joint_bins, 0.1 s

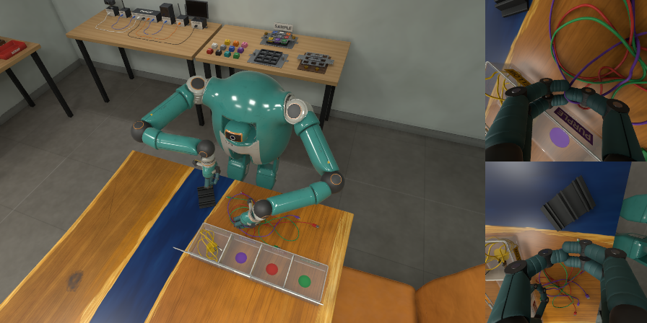R joints 86 44 -73 124 -98 89 96, 331 -56 901, 0 0 -100, -100 -2 0, 0, tips 0 -5 129, 12 3 130, -12 4 130. L joints 55 54 -51 101 85 -72 -14, 433 129 809, -7 -43 -90, -47 81 -35, 0, tips 0 7 129, 12 -4 130, -12 -3 131. Torso joints 469. Base. Camera 1052 434 2017, -60 -28 -75, -38 93 -4

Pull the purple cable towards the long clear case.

128 128 128 128 128 128 128 0 128 128 128 128 128 128 128 128 128 130 126 125 129 122 126 133 0 128 133 129 128 123 129 128 123 129 128 128 128 128
